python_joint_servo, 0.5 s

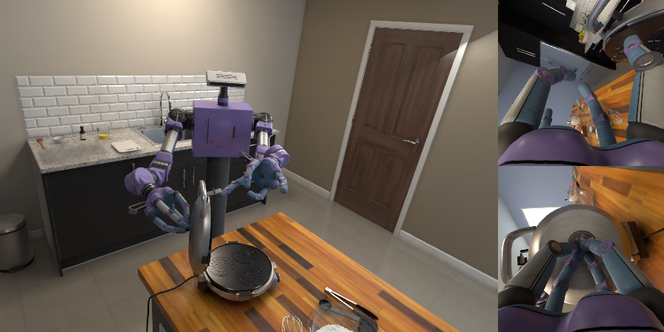R joints 55 14 59 -137 72 -25, 925 -238 246, 74 62 -26, -60 43 -68, 9, tips 0 -15 181, 13 -4 180, 4 14 178, -1 -1 171. L joints 67 -12 53 47 -53 50, 959 -32 393, 81 -57 -12, -57 -74 -36, 195, tips 0 108 180, 27 0 179, 0 -117 175, -5 1 176. Camera 1818 -273 873, -89 23 -40, 21 97 10
right.servo_j([0.963, 0.241, 1.024, -2.385, 1.254, -0.437])
right.gripper.move(0.009)
right.move_thumb(0.000, -0.015, 0.181)
right.move_index(0.013, -0.004, 0.180)
right.move_middle(0.004, 0.014, 0.178)
right.move_ring(-0.001, -0.001, 0.171)
left.servo_j([1.169, -0.218, 0.932, 0.816, -0.921, 0.877])
left.gripper.move(0.195)
left.move_thumb(0.000, 0.108, 0.180)
left.move_index(0.027, 0.000, 0.179)
left.move_middle(0.000, -0.117, 0.175)
left.move_ring(-0.005, 0.001, 0.176)

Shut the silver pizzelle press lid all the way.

right.servo_j([0.965, 0.215, 1.038, -2.417, 1.250, -0.412])
right.gripper.move(0.000)
right.move_thumb(0.000, -0.007, 0.177)
right.move_index(0.007, -0.004, 0.177)
right.move_middle(0.002, 0.011, 0.177)
right.move_ring(-0.008, -0.005, 0.176)
left.servo_j([1.191, -0.229, 0.933, 0.722, -0.955, 0.994])
left.move_middle(0.001, -0.117, 0.175)
